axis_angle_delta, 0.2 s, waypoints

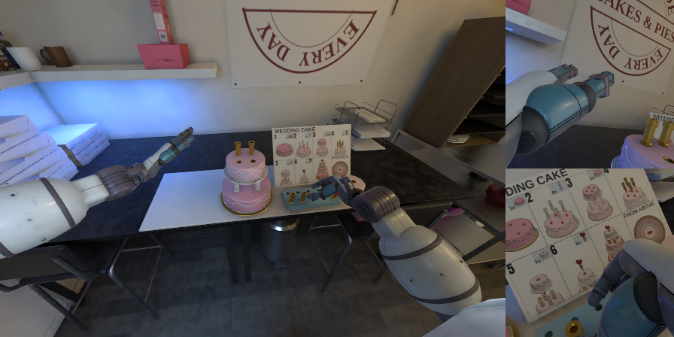R 592 -434 965, 55 48 -68, 65 -76 -1, 26, tips 21 26 153, 22 90 155, 9 54 93. L 773 17 1098, 5 -87 -48, -87 20 -46, 58, tips 88 -109 107, 46 -181 114, 8 -193 122. Base. Head -18 37. Camera 189 -27 1474, 75 -25 -61, -32 -95 0

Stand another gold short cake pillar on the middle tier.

right position: -0.1 0.1 -0.3; rotation: -0.22 0.61 -0.76 0.2; thumb: 0.0 0.0 0.0; index: 0.0 0.0 0.0; middle: 0.0 0.0 0.0
left position: 0.0 0.0 -0.1; rotation: 0.32 0.89 -0.32 0.1; gripper: 5.8; thumb: 0.1 0.0 0.0; middle: 0.0 -0.1 -0.2
base: 0.0 0.0 0.0
head: 0.1 0.0
